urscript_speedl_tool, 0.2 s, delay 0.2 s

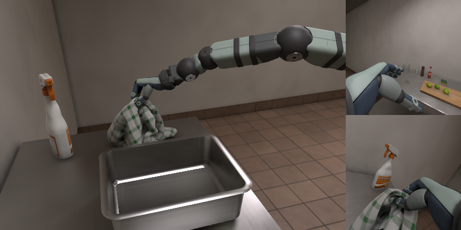R -135 361 835, -51 83 -24, -79 -34 51, 0, tips 14 32 105, 19 45 106, 1 42 106, -10 39 102. L 628 204 219, -88 45 18, 33 30 89, 81, tips 13 10 103, 18 -89 104, 3 -89 105, -11 -90 102. Camera 1414, -2 43 90, 100 4 0

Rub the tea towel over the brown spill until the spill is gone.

speedl(in_tool([-0.074, -0.058, 0.153, 0.00, 0.00, 0.00]), a=5) # right
rq_move(255) # right
set_thumb([0.001, -0.003, 0.006]) # right
set_index([0.000, 0.000, 0.000]) # right
set_middle([0.000, 0.000, 0.000]) # right
set_ring([0.000, 0.000, 0.000]) # right
speedl(in_tool([0.000, 0.000, 0.000, 0.00, 0.00, 0.00]), a=5) # left
rq_move(0) # left
set_thumb([0.000, 0.000, 0.000]) # left
set_index([0.000, 0.000, 0.000]) # left
set_middle([0.000, 0.000, 0.000]) # left
set_ring([0.000, 0.000, 0.000]) # left
